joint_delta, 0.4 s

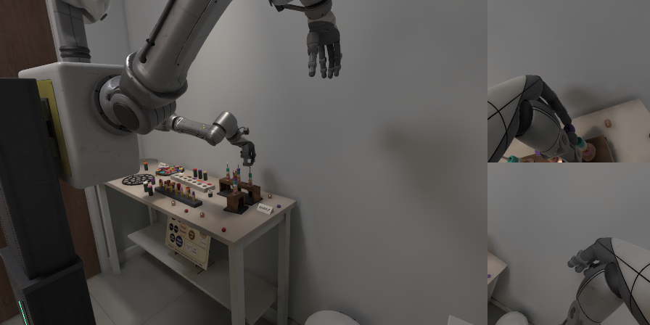R joints 25 126 -5 120 111 -59 34, 500 -455 1338, 0 0 -100, 100 0 0, 104, tips 9 -10 133, 25 112 135, 7 113 135, -11 113 131. L joints 72 23 -80 100 34 -84 109, 648 -93 971, 3 -18 -98, -98 -18 0, 4, tips 17 -36 122, 19 -65 123, 7 -47 73, -11 -45 65. Torso joints 783. Base. Camera -230 -766 1298, 75 60 -27, 62 -78 -2

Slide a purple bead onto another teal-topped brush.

L478492487482475517503497t499497500i500502499m500500500r500500500 B500500500
